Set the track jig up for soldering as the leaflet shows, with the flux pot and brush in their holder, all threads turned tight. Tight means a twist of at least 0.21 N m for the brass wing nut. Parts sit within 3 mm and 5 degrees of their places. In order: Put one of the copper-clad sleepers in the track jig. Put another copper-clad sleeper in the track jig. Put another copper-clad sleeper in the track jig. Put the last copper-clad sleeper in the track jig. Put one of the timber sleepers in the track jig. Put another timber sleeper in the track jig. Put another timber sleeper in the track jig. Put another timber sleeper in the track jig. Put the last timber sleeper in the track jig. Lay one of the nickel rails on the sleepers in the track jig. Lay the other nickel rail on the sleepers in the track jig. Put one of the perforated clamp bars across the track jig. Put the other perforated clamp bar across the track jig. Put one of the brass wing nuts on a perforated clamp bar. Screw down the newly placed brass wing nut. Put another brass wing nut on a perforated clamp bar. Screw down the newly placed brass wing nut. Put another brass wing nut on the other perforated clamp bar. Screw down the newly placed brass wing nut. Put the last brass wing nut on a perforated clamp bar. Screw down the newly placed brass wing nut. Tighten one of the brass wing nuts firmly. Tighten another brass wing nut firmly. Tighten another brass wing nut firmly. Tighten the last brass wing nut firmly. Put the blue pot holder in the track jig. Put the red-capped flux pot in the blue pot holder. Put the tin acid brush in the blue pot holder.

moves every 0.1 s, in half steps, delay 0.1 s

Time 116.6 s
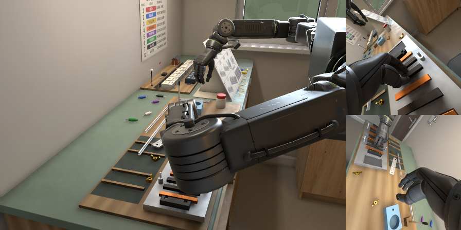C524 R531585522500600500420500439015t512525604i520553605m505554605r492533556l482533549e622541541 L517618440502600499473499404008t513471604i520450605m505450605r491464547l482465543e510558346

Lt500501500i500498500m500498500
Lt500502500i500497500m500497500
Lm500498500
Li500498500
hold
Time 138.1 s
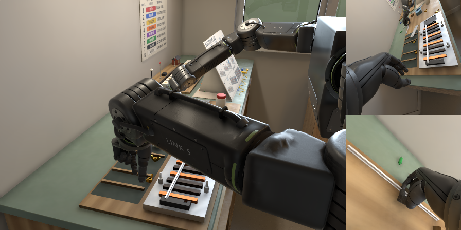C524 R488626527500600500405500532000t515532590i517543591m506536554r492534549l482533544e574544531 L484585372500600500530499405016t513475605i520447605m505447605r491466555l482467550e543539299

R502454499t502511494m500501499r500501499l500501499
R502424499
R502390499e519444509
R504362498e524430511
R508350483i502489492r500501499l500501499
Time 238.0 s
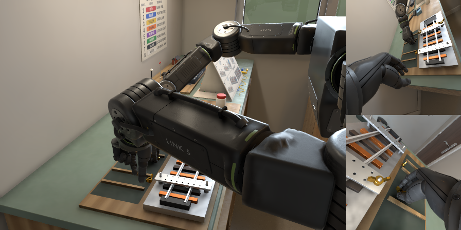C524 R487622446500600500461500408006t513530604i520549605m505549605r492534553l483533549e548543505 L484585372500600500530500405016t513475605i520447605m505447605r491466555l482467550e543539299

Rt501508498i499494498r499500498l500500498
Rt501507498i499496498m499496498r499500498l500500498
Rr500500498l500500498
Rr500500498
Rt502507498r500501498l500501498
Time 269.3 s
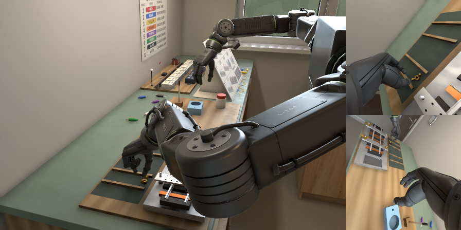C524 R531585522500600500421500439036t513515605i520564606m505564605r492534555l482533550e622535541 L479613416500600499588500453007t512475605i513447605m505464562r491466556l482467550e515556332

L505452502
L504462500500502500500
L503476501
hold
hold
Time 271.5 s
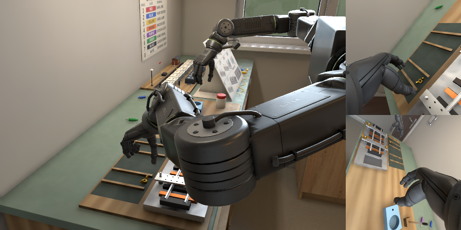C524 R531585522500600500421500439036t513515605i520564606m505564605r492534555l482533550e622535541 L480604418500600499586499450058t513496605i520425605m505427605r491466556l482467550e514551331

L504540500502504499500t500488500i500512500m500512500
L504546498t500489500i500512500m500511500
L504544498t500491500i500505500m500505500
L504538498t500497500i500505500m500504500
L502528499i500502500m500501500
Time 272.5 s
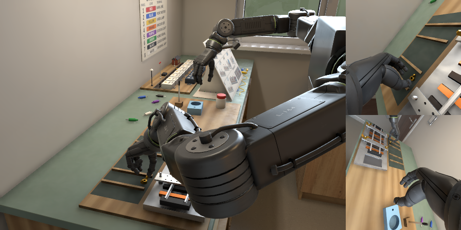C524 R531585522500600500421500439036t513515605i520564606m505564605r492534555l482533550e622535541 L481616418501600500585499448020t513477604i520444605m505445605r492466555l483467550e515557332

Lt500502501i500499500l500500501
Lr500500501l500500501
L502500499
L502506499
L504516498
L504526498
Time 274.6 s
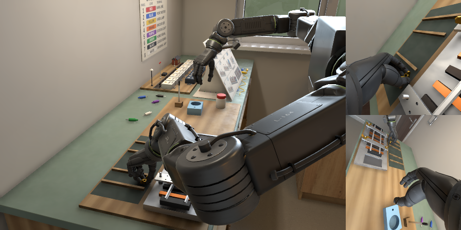C524 R531585522500600500421500439036t513515605i520564606m505564605r492534555l482533550e622535541 L481622418501600500585499448009t513471605i520449606m505449605r492466555l482467550e515560333

Lt501488496i499505498m500505498
Li499506498m500506498l501500498
Lr500500498l500500498
Lr500500498
Lr500500498l500500498
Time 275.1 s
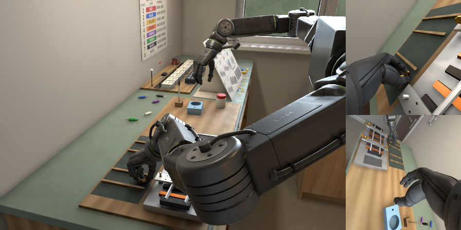C524 R531585522500600500421500439036t513515605i520564606m505564605r492534555l482533550e622535541 L481622418501600500585499448006t513468604i520450605m505450605r492467552l482467547e515560333

hold
Lr500500498l500499498
hold
L502492499
L502480499r500499499l500499499
L503458497500504500500e495474493
L507434495500512500500e495460485
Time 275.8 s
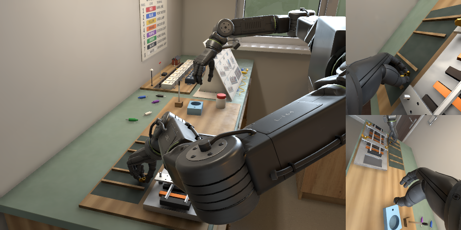C524 R531585522500600500421500439036t513515605i520564606m505564605r492534555l482533550e622535541 L481621418500600500585500448006t513469604i520450605m505450605r492466549l482466544e515560333

L514424492500522500500e499452477
L520428487500534500500r500499499l500500499
L525442483500542500500
L527456482500546500500
L528466484500548500500
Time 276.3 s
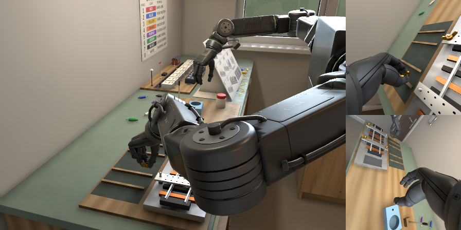C524 R531585522500600500421500439036t513515605i520564606m505564605r492534555l482533550e622535541 L484607416500600499573500432006t513469604i520450605m505450605r492465547l482465543e516551328

L528474484500548500500r499499499
L527482482502548499500
L527490482502548499500
L525500483501546497500
L521512484499540498500
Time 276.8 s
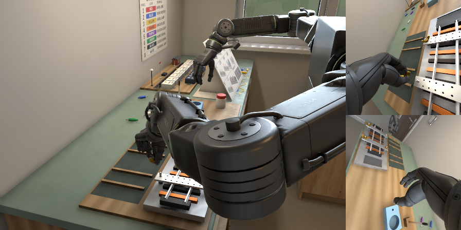C524 R531585522500600500421500439036t513515605i520564606m505564605r492534555l482533550e622535541 L490603413500600500546500411006t513469604i520450605m505450605r491464547l482465543e519547321

L517522488500530500500
L512526493
L507522495500508500500
L504514498
hold
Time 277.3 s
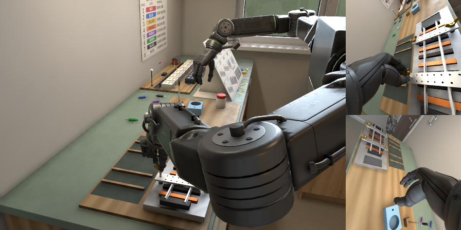C524 R531585522500600500421500439036t513515605i520564606m505564605r492534555l482533550e622535541 L492607412500600500531500405006t513469604i520450605m505450605r491464547l481465543e520548320

hold
hold
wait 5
Lt502490497i499506498m499506497
L501500497503500501500
L503500497508500503500
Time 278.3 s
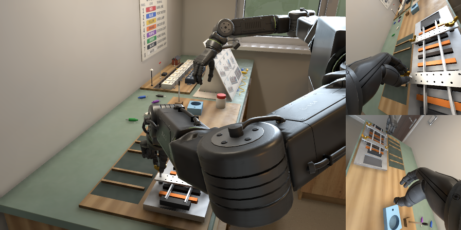C524 R531585522500600500421500439036t513515605i520564606m505564605r492534555l482533550e622535541 L492608412500600500530500405006t513469604i520450605m505450605r491464547l481465543e520548320

L503502497511500504500
L503504497t501494498i499504499m501503499
L503506497
L502506499
L502506499501500502500
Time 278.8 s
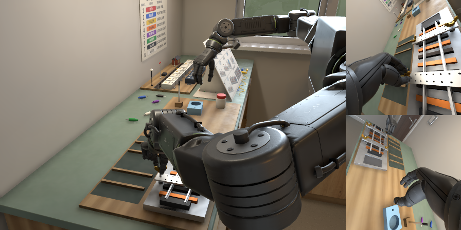C524 R531585522500600500421500439036t513515605i520564606m505564605r492534555l482533550e622535541 L493609411498600504530505405007t513469604i520450605m505450605r491464547l481465543e522549318

L502506499
L502508499
L501510497
L502512499t501492497
Lm499504498
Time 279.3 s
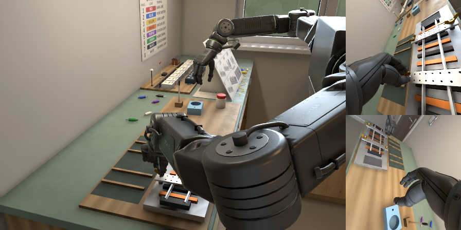C524 R531585522500600500421500439036t513515605i520564606m505564605r492534555l482533550e622535541 L492611411497600505530505405007t513469604i520450605m506450605r491464547l481465543e522550318

L502506499
Li499505498
hold
Lt501494498i500504498m500503499
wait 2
Lt500496499i499502499m500502499
Lt500499500i499500500m500501500
Lt500501500i500499500m500499500
Lt500502500i500499500m500498500
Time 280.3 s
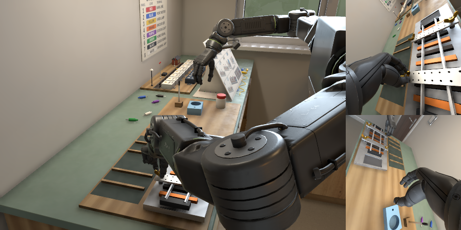C524 R531585522500600500421500439036t513515605i520564606m505564605r492534555l482533550e622535541 L492612412497600504530505405009t513470604i520448605m505449605r491464547l481465543e522550319

Lt500502500i500498500m500498500
Lt500503500i500497500m500497500
Lt500509500i500492500m500492500r500500501l500501502
Lt500513500i500489500m500489500r500502505l501501504
Li500492500r500501504l500501503
Lr500501506l501502503
Ll500501504
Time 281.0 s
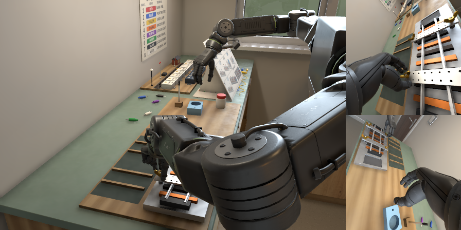C524 R531585522500600500421500439036t513515605i520564606m505564605r492534555l482533550e622535541 L492612412497600504530505405033t513483604i520437605m505438605r491466550l482466546e522550318

Lm501499500r500501504
Lr500500502
hold
hold
L489494509495500498500e483488521
L477492518491500495500e472486536
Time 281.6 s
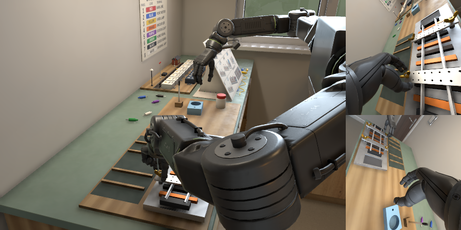C524 R531585522500600500421500439036t513515605i520564606m505564605r492534555l482533550e622535541 L492612412498600504530505405036t513485604i520437605m506436605r491466555l482467550e522550318

L470492526491500495500e469490544
L470494531
L479496533
R503498497 L491494534
L501482523
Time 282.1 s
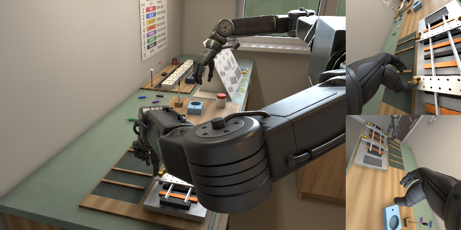C524 R531585522500600500421500439036t513515605i520564606m505564605r492534555l482533550e622535541 L487611417500600500530500405039t513488604i520437605m506436605r491466555l482467550e517549326

L508468514
L527470512t500494500
L546482515t501494500
L545508509t501497500
L530528498t501500500
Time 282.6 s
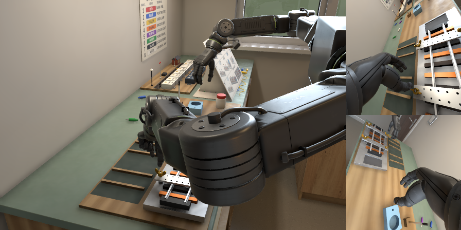C524 R531585522500600500421500439036t513515605i520564606m505564605r492534555l482533550e622535541 L491607421500600500530500405035t512484604i520437605m506436605r491466555l482467550e515548328

L517528479t500501500
L510516463
L496506456
L479500461
L464500478t499504500
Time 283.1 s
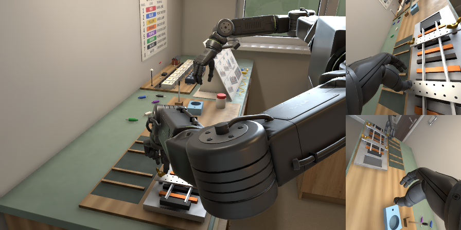C524 R531585522500600500421500439036t513515605i520564606m505564605r492534555l482533550e622535541 L494611417500600500530500405033t514481604i520437605m506436605r491466555l482467550e518550324

L455500498t498505500
L464500522t496505500e479496533
L476496534500500500500
L492482532t494499500
L506468519t495495500
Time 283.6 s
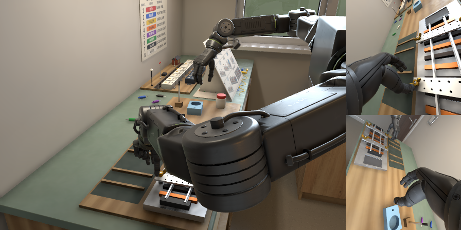C524 R531585522500600500421500439036t513515605i520564606m505564605r492534555l482533550e622535541 L487611418501600500530500405044t513492604i520437605m506436605r491466555l482467550e516549327

L530470513t498492500
L548484514t501492500
L545508509t502496500
L530526498t502499500
L517528479t502500500
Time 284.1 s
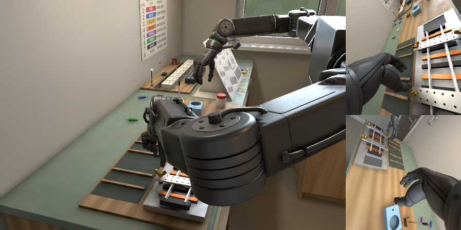C524 R531585522500600500421500439036t513515605i520564606m505564605r492534555l482533550e622535541 L493608421500600500530500405036t511485604i520437605m506436605r491466555l482467550e515548328

L510518463
L494506457t501501500
L478502459
L464502476t500506500
L457500497t498506500
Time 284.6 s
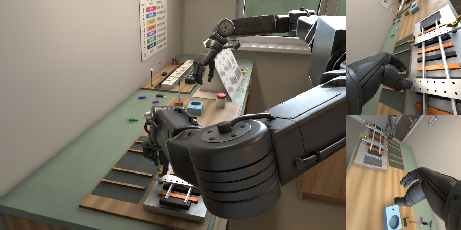C524 R531585522500600500421500439036t513515605i520564606m505564605r492534555l482533550e622535541 L492611415500600500530500405033t515482604i520437605m506436605r491466555l482467550e518549323

L464500522t496505500e479498533
L476496536t494503500e477498538
L491482530t494499500e483492527
L506468519t495495500e491484510
L530470513t497492500
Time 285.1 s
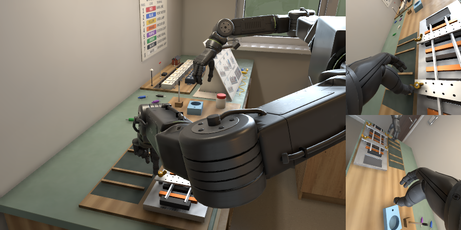C524 R531585522500600500421500439036t513515605i520564606m505564605r492534555l482533550e622535541 L487610419501600500530500405044t511493604i520437605m506436605r491466555l482467550e515549328

L548482514t500492500
L543508510t502495500
L530526498t503499500
L517528479
L510516463
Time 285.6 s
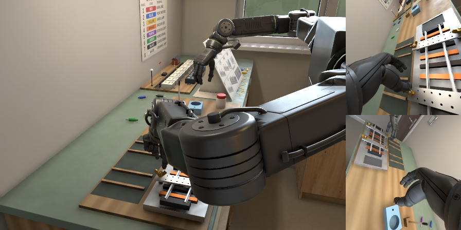C524 R531585522500600500421500439036t513515605i520564606m505564605r492534555l482533550e622535541 L493609421500600500530500405036t511485604i520437605m506436605r491466555l482467550e515548328

L496506456
L480502459
L464502476t500506500
L455502498
L464500522t496506500
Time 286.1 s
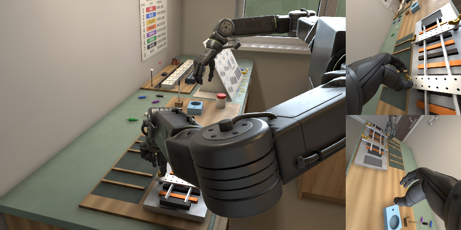C524 R531585522500600500421500439036t513515605i520564606m505564605r492534555l482533550e622535542 L491611415500600500530500405035t516484604i520437605m506436605r491466555l482467550e518548323

L476496536t494503500
L492482532t494499500
L506468519t495495500
L528470514t497492500
L548482514t500491500e498490501
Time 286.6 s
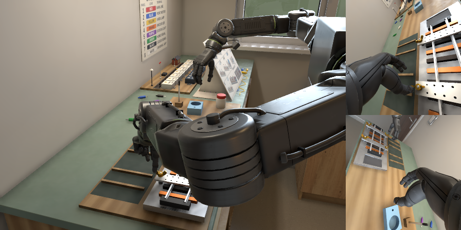C524 R531585522500600500421500439036t513515605i520564606m505564605r492534555l482533550e622535541 L487608420500600500530500405042t509491604i520437605m506436605r491466555l482467550e515548328

L545508509t502495500
L530526498t503499500
L517528479
L510516463
L496506456
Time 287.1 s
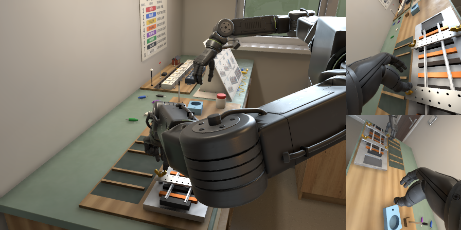C524 R531585522500600500421500439036t513515605i520564606m505564605r492534555l482533550e622535541 L494610421500600500530500405036t512485604i520437605m506436605r491466555l482467550e516548327

L480502459
L464502476t500505501
L455502498t498506501
L464500522t496505500
L476498536t494503500
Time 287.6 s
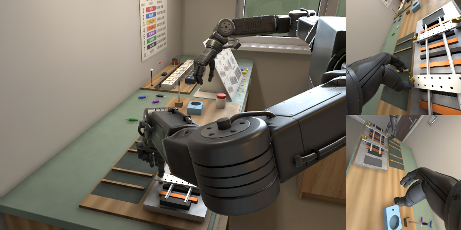C524 R531585522500600500421500439036t513515605i520564606m505564605r492534555l482533550e622535542 L489611415501600500530500405038t517487605i520437605m506436605r491466555l482467550e517548324

L492482532t494499499
L503468516t495495499
L507468506t497492499
Lt500492500
Lt502496500
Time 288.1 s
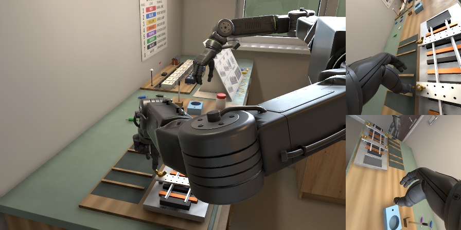C524 R531585522500600500421500439036t513515605i520564606m505564605r492534555l482533550e622535541 L487608420500600500530500405040t510488604i520437605m506436605r491466555l482467550e515547328

Lt503499500
hold
hold
L523498508
L539502514e496496506
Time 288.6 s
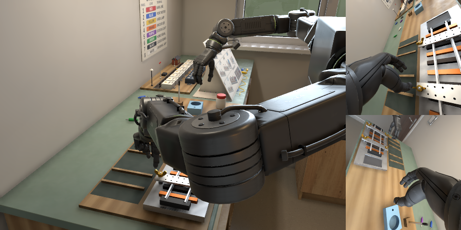C524 R531585522500600500421500439036t513515605i520564606m505564605r492534555l482533550e622535541 L487607420500600500530500405036t512485604i520437605m506436605r491466555l482467550e515547328

L540516513
L529528503
L520526485
L515516469
L505506461
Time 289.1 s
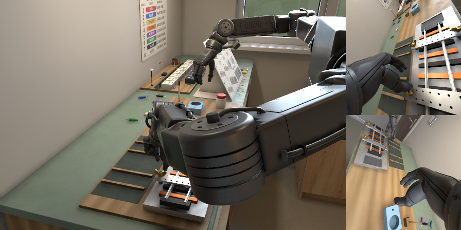C524 R531585522500600500421500439036t513515605i520564606m505564605r492534555l482533550e622535541 L493610421500600500530500405036t512485604i520437605m506436605r491466555l482467550e515548328

L494502461
L479500468t500504501
L469500479
L463500494t498505501
L464500511t496505501
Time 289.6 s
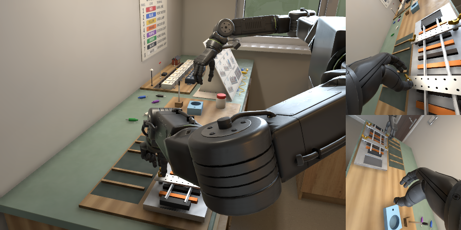C524 R531585522500600500421500439036t513515605i520564606m505564605r492534555l482533550e622535541 L492611415500600500530500405034t516483604i520437605m506436605r491466555l482467550e518548323

L474498525t494503500
L486496532
L498482525t494496499
L507468517t496494499
L527470512t499492499
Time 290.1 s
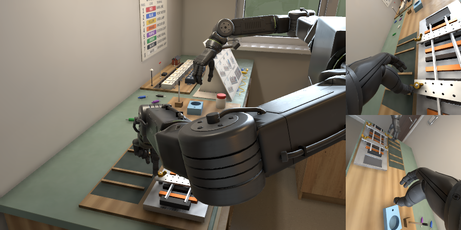C524 R531585522500600500421500439036t513515605i520564606m505564605r492534555l482533550e622535541 L487610419501600500530500405043t510492605i520437605m506436605r491466555l482467550e515548328

L548482514t501492500
L545510509t503497500e499502503
L530528500
L517528479t503501500
L510516463
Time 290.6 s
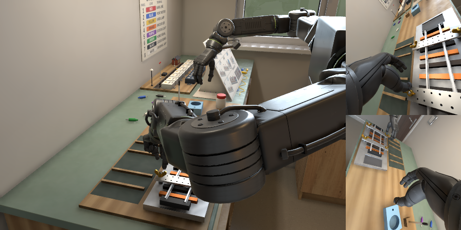C524 R531585522500600500421500439036t513515605i520564606m505564605r492534555l482533550e622535541 L494610421500600500530500405036t512484604i520437605m506436605r491466555l482467550e515547328

L494504457
L478500459
L464500476t499505501
L455500498
L464500522t496505501
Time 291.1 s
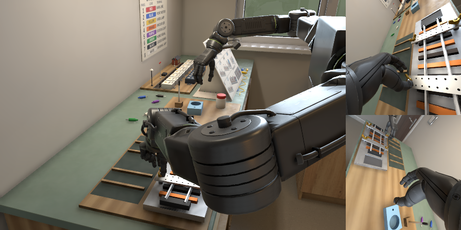C524 R531585522500600500421500439036t513515605i520564606m505564605r492534555l482533550e622535541 L491611415500600500530500405035t516484604i520437605m506436605r491466555l482467550e518547324

L476498536t494503500
L491482530t494499499
L506468519t495495499
L530468513t497492499
L548484514t500492500
